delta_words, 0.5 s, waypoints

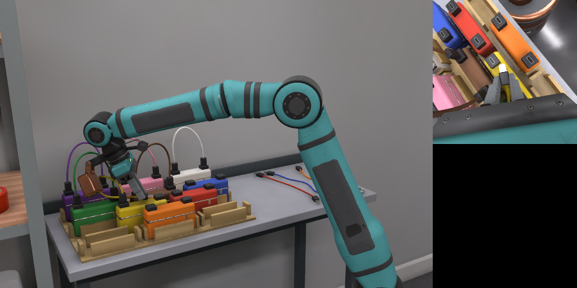R -237 526 1354, 42 91 7, 5 5 -100, 19. Base. Camera 645, -1 27 96, 100 3 0

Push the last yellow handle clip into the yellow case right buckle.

R right 24 up 43 away 5 tipaway 28 cw 10 tipleft 32 close 19 B500500500
